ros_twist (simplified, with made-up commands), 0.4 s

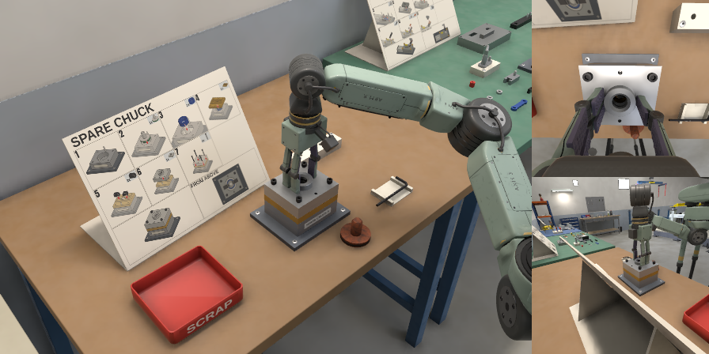R 748 50 117, 0 0 -100, 1 -100 0, 52. Base. Camera 81 730 880, 59 -51 -63, -66 -75 -1

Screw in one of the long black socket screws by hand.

twist: {linear: {x: -0.001, y: 0.001, z: 0.008}, angular: {x: 0.00, y: 0.00, z: 0.00}}
gripper: {position: 0.059}
cmd_vel: {linear: {x: 0.000, y: 0.000}, angular: {z: 0.000}}
